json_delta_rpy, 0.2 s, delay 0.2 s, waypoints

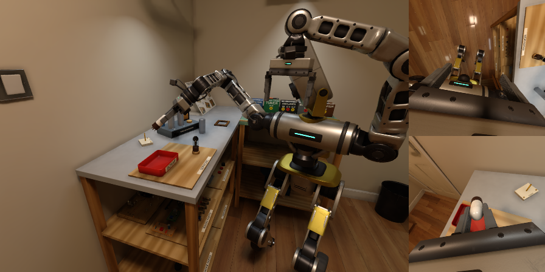R 446 -464 193, 64 -45 -63, -60 -80 -4, 26. L 276 -43 301, 0 0 -100, 0 -100 0, 110. Base. Camera 879 150 408, -69 -62 -37, -66 75 -1

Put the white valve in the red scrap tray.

{"right": {"position": {"x": 44.8, "y": 28.3, "z": -55.5}, "rotation": {"roll": -4.0, "pitch": -2.0, "yaw": 4.3}, "grip": 0.00}, "left": {"position": {"x": 0.1, "y": 0.0, "z": 0.0}}, "base": {"forward": -0.3, "left": 0.1, "turn_left": 0.0}}
